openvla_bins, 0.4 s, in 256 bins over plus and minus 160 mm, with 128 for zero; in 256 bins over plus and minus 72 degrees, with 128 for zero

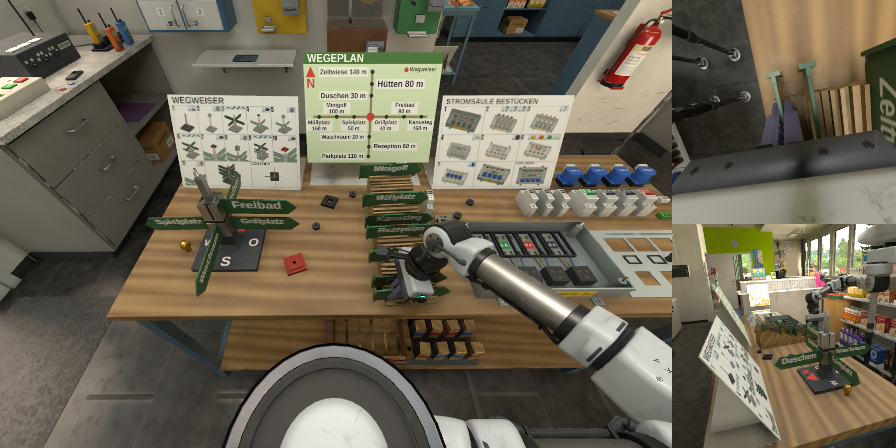R 138 171 646, -29 64 71, -6 -75 65, 3. Base. Camera 1462, 0 -65 -76

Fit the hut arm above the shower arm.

119 111 77 128 121 125 1 128 128 128
